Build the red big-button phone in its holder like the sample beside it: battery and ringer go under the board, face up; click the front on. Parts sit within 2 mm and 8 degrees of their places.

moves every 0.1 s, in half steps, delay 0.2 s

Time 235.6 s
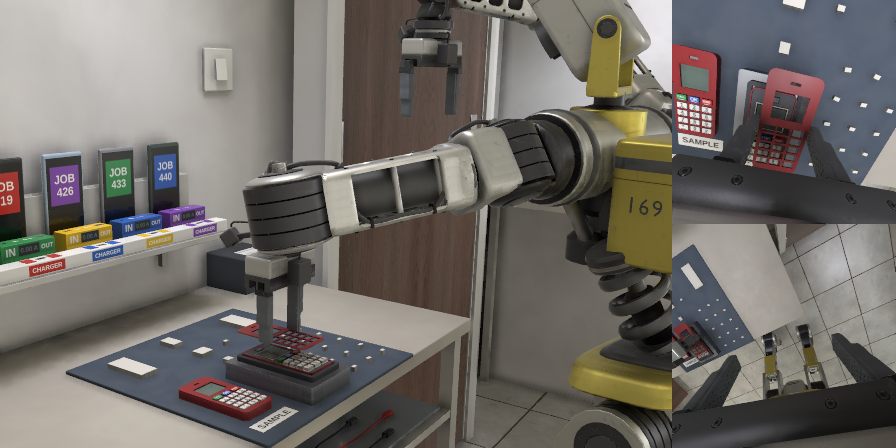C512 R542520595500600500573500568110e611478612 L481599523499600501556500583058e488537451

L506512486
hold
hold
hold
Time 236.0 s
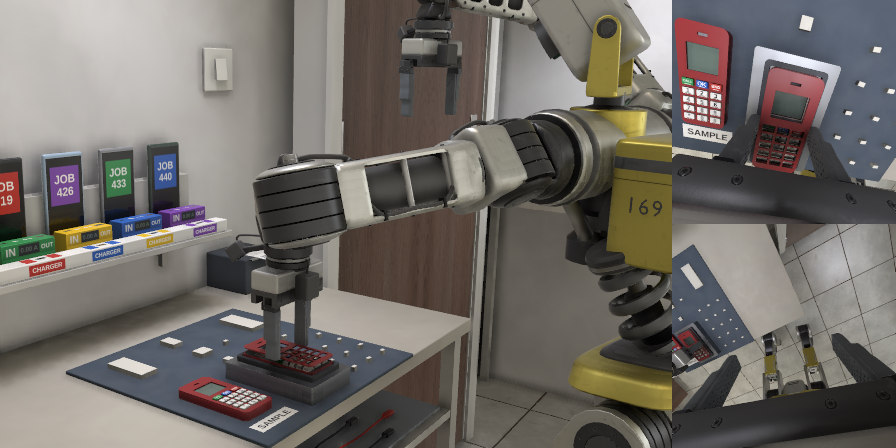C512 R542520595500600500573500568110e611478612 L484602516500600500556500583058e491534445

hold
L498502501500498500500
L498504501
L500506500
L502506499
L500506500
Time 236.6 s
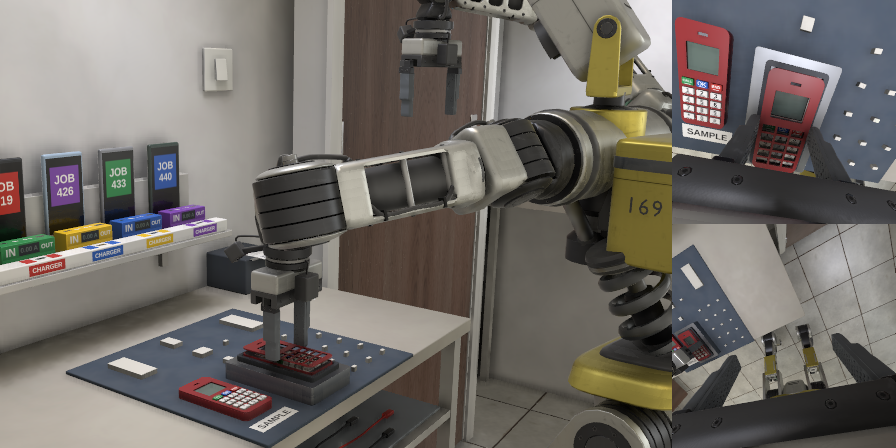C512 R542520595500600500573500568110e611478612 L484603516500600500555500583058e491534445

L500504500
L500504500
hold
hold
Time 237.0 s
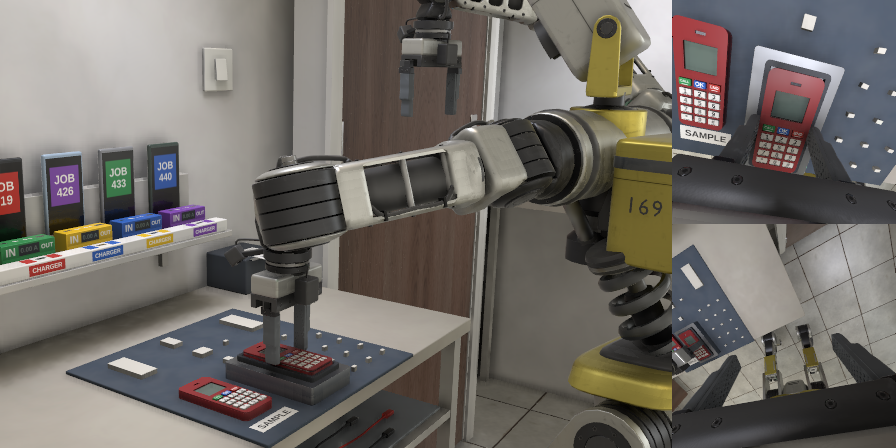C512 R542520595500600500573500569110e611478612 L484604516500600500555500583058e491535445

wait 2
L500502500500500500503
hold
L500498500
L500490500
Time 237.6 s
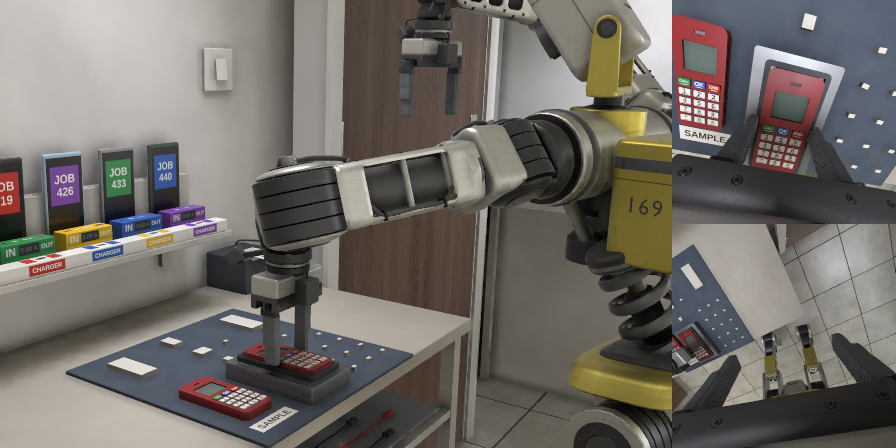C512 R542520595500600500573500569110e611478612 L484604516500600500555500583060e491535445

L500488500500500500491
hold
hold
L500502500
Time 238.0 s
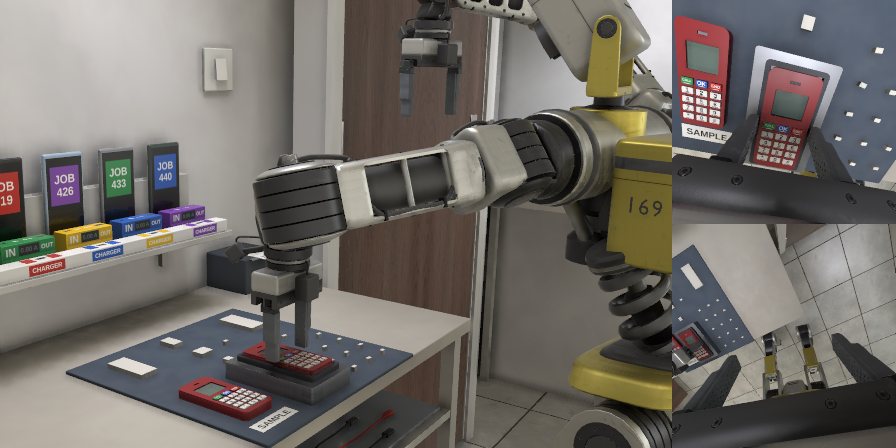C512 R542520595500600500573500568110e611478612 L484603516500600500555500583052e491534445

L500506500
L502510499
L500510500
L500512500
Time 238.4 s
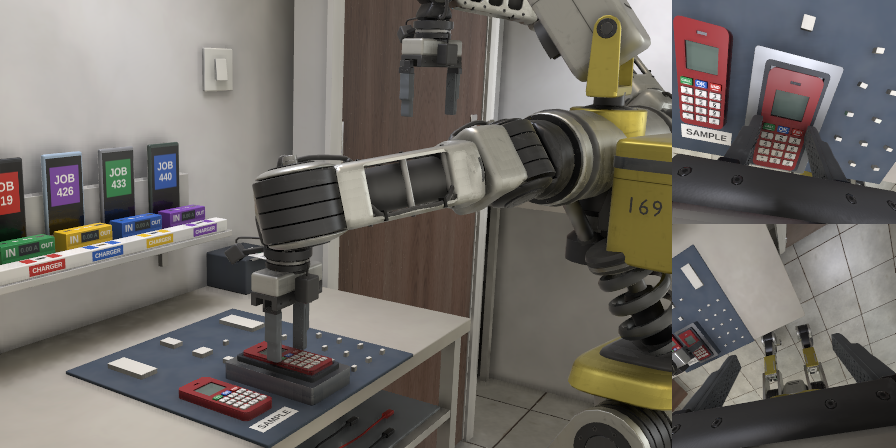C512 R542520595500600500573500568110e611478612 L484603516500600500555500583052e491535445

L500516500
L500520500
L502522499
L502526499
L502530499
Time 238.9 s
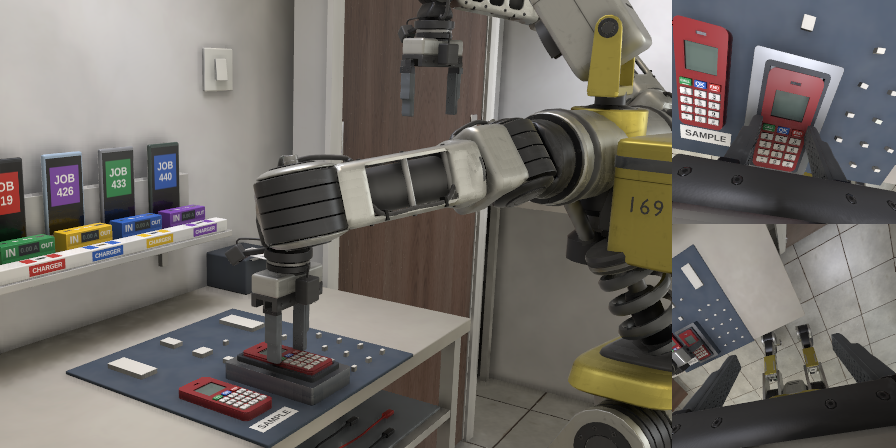C512 R542520595500600500573500569110e611478612 L484604516500600500555500583052e491535445

L502532499
L502534499
hold
hold
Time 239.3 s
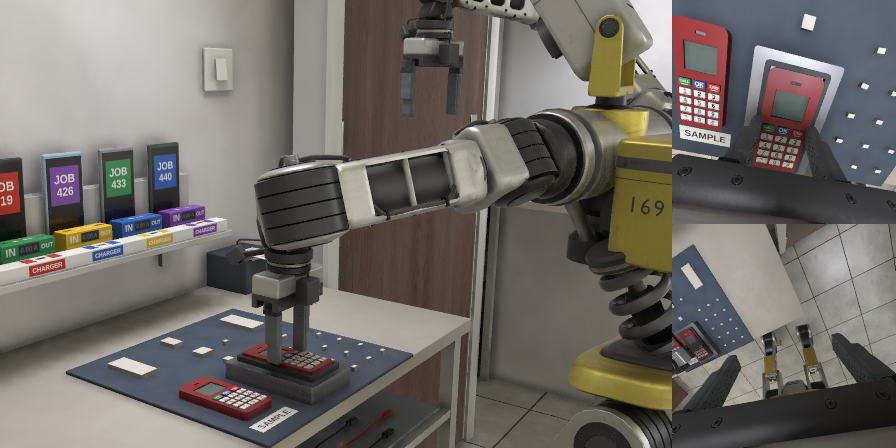C512 R542520595500600500573500569110e611478612 L484604516499600500555500583052e491535445

L502514499
L502496499499500498511
L502482499
L500468500500500500530
L500452500
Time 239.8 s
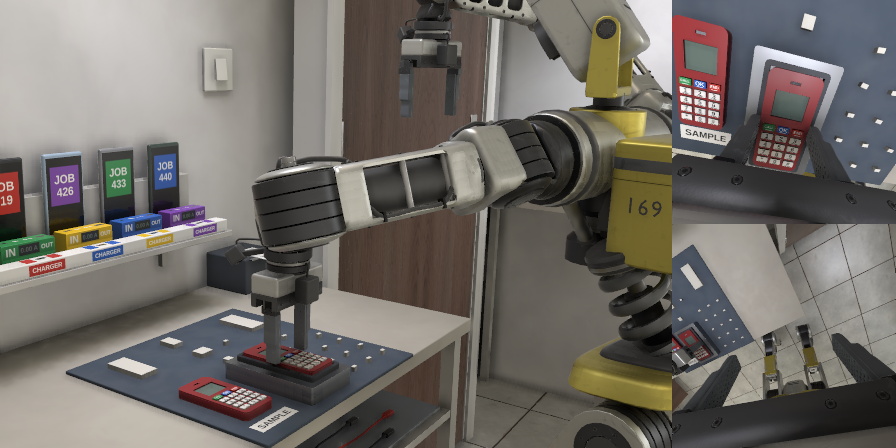C512 R542520595500600500573500568110e611478612 L484603516500600500555500583063e491535445

L500442500500500500517
L500442500
L500450500500502500506
L498464501
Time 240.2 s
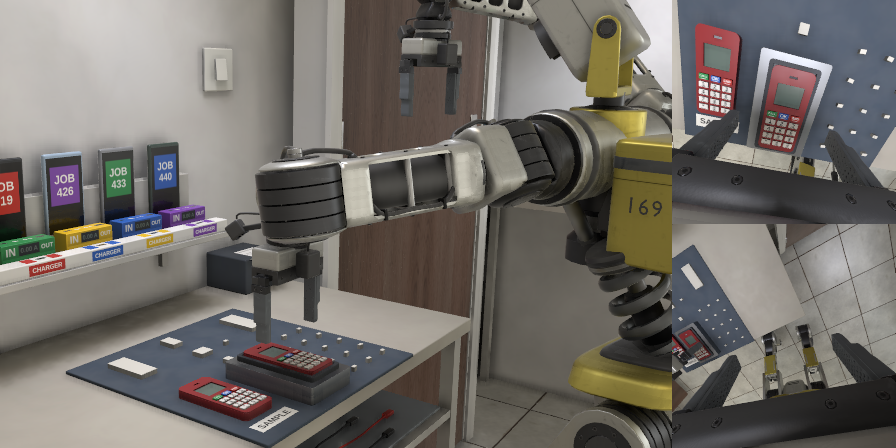C512 R542520595500600500573500568110e611478612 L484593515500600500555500584104e491533444

L500480500500500500500
L500492500
L500498500
hold
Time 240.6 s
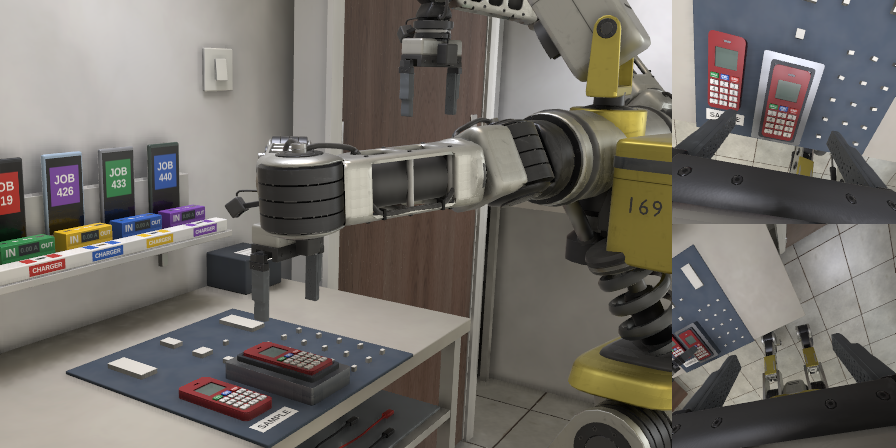C512 R542520595500600500573500569110e611478612 L484586515500600500555500583110e492531444

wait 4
L502502499
hold
hold
hold
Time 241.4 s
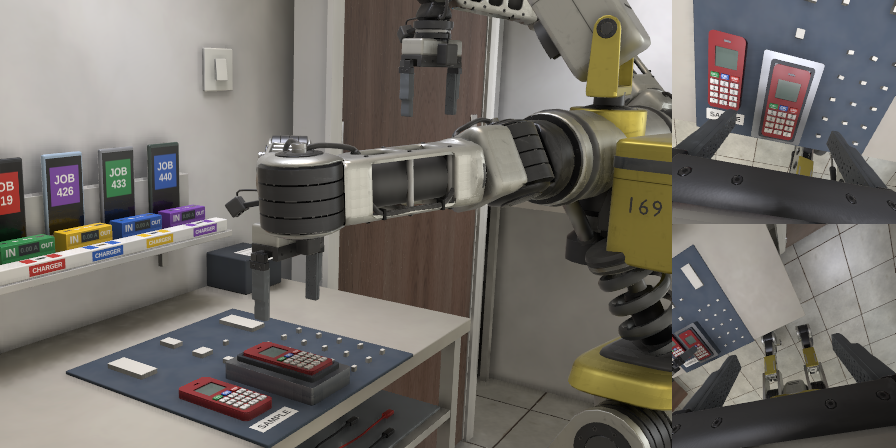C512 R542520595500600500573500568110e611478612 L484586515500600500555500583110e492531444

hold
hold
hold
hold
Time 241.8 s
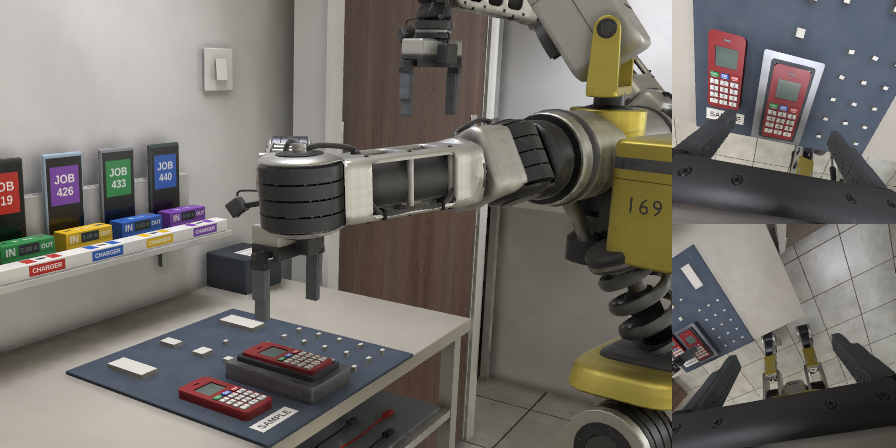C512 R542520595500600500573500568110e611478612 L484586515500600500555500583110e492531444

hold
hold
hold
hold
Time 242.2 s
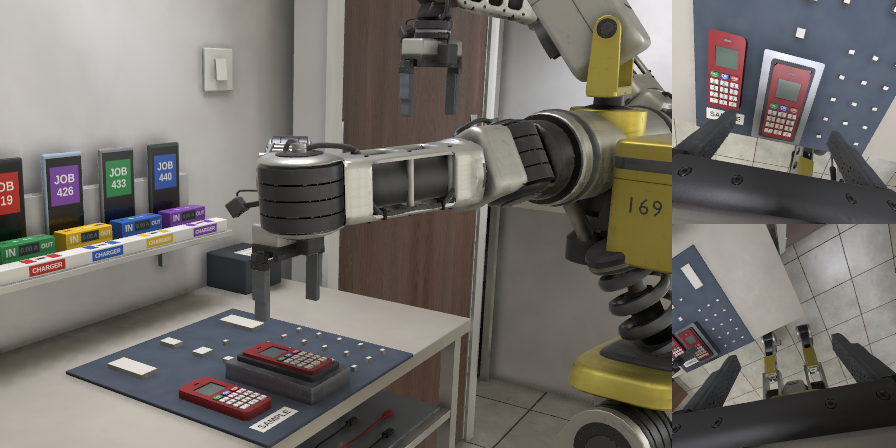C512 R542520595500600500573500568110e611478612 L484586515500600500555500583110e492531444

done
